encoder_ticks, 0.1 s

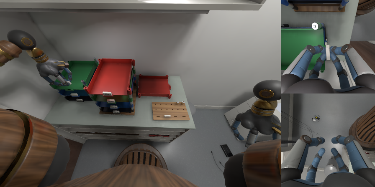R joints 100 107 -103 141 97 -99 -10, 244 -535 237, -46 -24 -85, 56 67 -49, 38, tips 0 -29 179, 29 0 179, 0 29 179, -29 0 179. L joints 92 89 -81 114 -85 96 -110, 503 565 281, 1 -5 -100, -66 -75 3, 12, tips 0 17 177, 16 -3 177, 3 -15 177, -15 4 177. Torso joints 327. Base. Head 5 54. Camera 106 7 762, 59 5 -81, 9 -100 0
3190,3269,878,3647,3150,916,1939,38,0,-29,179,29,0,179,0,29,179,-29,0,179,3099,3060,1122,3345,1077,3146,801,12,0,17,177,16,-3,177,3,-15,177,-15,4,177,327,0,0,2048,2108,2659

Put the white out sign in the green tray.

3189,3269,877,3647,3150,916,1939,38,0,-30,179,30,0,179,0,29,179,-29,0,179,3101,3048,1087,3306,1028,3129,761,0,2,5,170,3,10,169,-10,0,168,-2,-9,169,327,0,0,2048,2108,2659
